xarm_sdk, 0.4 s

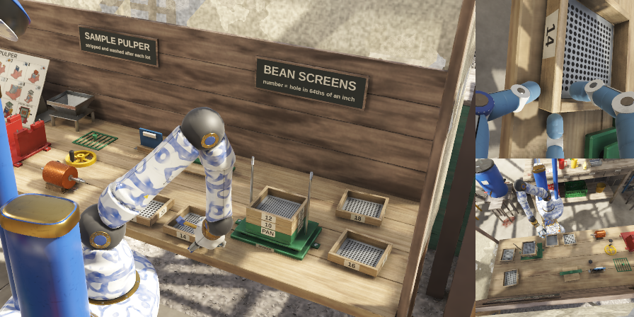R 407 -140 827, 59 36 -72, 76 -56 35, 34, tips 0 -25 146, 21 13 146, -22 13 146. Base. Camera -932 -564 1859, 86 21 -47, 25 -97 3
arm.set_servo_cartesian([407.3, -140.1, 826.5, 154.4, -36.9, 69.6])
arm.set_gripper_position(204)
arm.move_thumb(0.0, -25.1, 146.3)
arm.move_index(21.3, 12.8, 146.4)
arm.move_middle(-21.8, 12.8, 146.5)
base.move(0.0, 0.0, 0.0)

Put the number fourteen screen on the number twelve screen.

arm.set_servo_cartesian([406.4, -140.7, 820.3, 154.4, -36.7, 69.6])
arm.set_gripper_position(117)
arm.move_thumb(0.0, -16.7, 144.1)
arm.move_index(11.7, 6.9, 143.5)
arm.move_middle(-12.2, 6.4, 143.5)
base.move(0.1, 0.0, 0.0)
